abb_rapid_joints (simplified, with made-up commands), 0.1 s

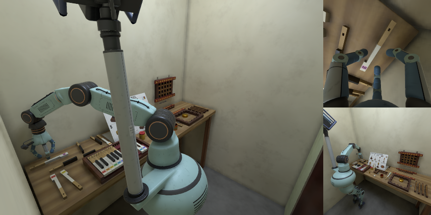R joints -31 60 53 -5 61 34, 560 343 56, 0 -1 -100, 100 -1 0, 50, tips 0 -33 146, 28 16 146, -28 17 146. Torso joints 283. Base. Camera -422 453 649, 61 -70 -37, -75 -66 1
MoveAbsJ [-30.6,59.8,53.3,-4.7,60.7,33.6], v10, fine, tool0;
g_MoveTo 50.0;
Set_thumb [0.0,-33.4,146.3];
Set_index [28.3,16.3,146.4];
Set_middle [-28.3,16.8,146.4];
Set_torso [282.8];
Set_base [0.0,0.0,0.0];

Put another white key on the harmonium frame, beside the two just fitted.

MoveAbsJ [-30.6,61.5,51.0,-4.7,62.0,32.7], v100, fine, tool0;
Set_thumb [0.0,-34.1,146.5];
Set_index [28.5,16.3,146.4];
Set_middle [-27.9,16.9,146.3];
Set_base [0.1,0.2,0.0];
